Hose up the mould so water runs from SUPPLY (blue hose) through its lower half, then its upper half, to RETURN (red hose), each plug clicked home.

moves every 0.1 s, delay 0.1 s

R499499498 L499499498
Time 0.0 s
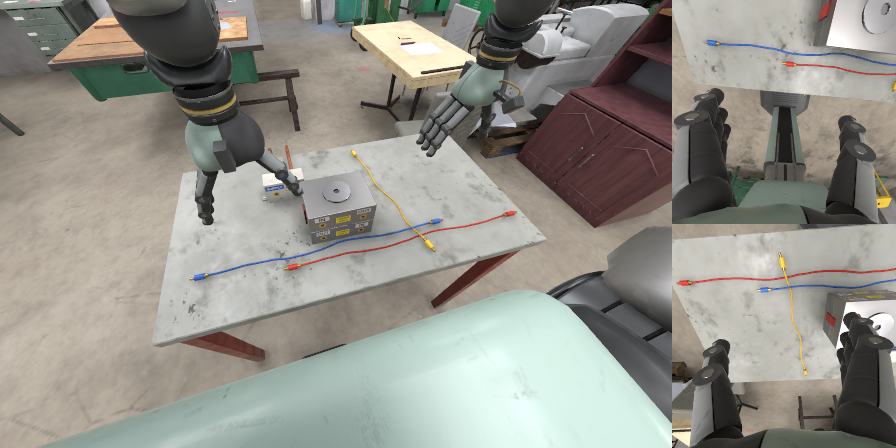C555 R566575363500600501404500472126t500425645i523574647m500574647r477574647e601492296 L463572314500600500596500529126t500576645i523426647m500426647r477426647e405486265

R499500498t500503500i500496500m500496500r500496500 L499500498t500496500i500504500m500504500r500504500
R499501498t500507500i500493500m500493500r500493500 L499502499t500493500i500507500m500507500r500507500
R499501499t500510500i500490500m500490500r500490500 Lt500490500i500510500m500510500r500510500
Rt500511500i500490500m500490500r500490500 Lt500489500i500511500m500511500r500511500
Rt500509499i500489499m500489499r500489499 Lt500490500i500511500m500511500r500511500
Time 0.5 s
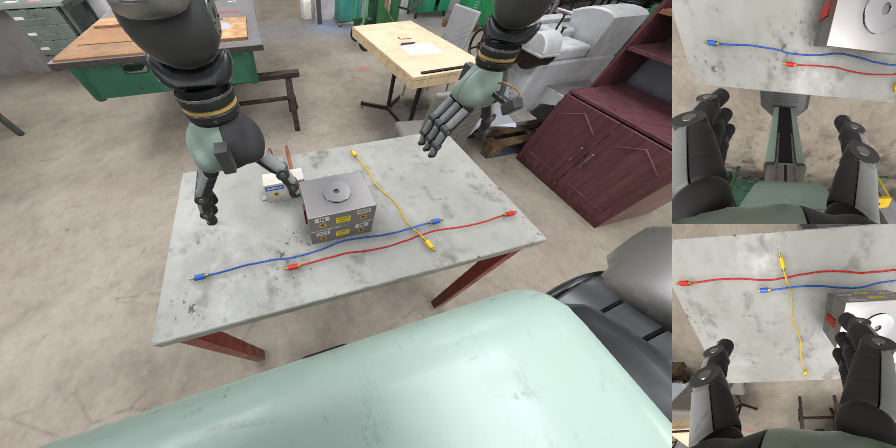C555 R566576363500600500404500472115t500432646i523565647m500565647r477565647e601492296 L463572314500600500596500529115t500568645i523435647m500435647r477435647e404486265

Rt500507500i500489500m500489500r500489500 Lt500492500i500511500m500511500r500511500
Rt500506500i500489500m500489500r500489500 Lt500494500i500511500m500511500r500511500
R500499498t500506500i500489500m500489500r500489500 Lt500494500i500511500m500511500r500511500
Rt500507500i500489500m500489500r500489500 L499500498t500494500i500511500m500511500r500511500
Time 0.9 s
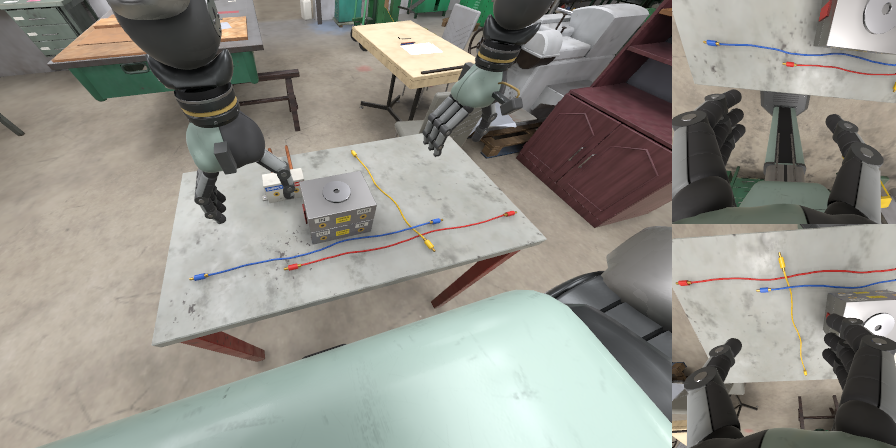C555 R566576363500600500404500472096t500440646i523554647m500554647r477554647e601492296 L463572314500600500596500529096t500559646i523446647m500446647r477446647e404486266

R499498497t500508500i500489500m500489500r500489500 L499499497t500492499i500511500m500511500r500511500
Rt500509499i500489500m500489500r500489500 Lt500491499i500511500m500511500r500511500
Rt500510499i500488500m500488500r500488500 Lt500491500i500512500m500512500r500512500
Rt500510500i500488500m500488500r500488500 Lt500490500i500512500m500512500r500512500
